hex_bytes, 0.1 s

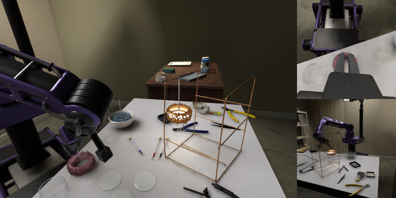R -228 281 368, -49 73 48, 70 -1 72, 8. Camera 365, -3 38 92, 100 7 0

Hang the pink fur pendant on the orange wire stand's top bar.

800800800800800800EA4
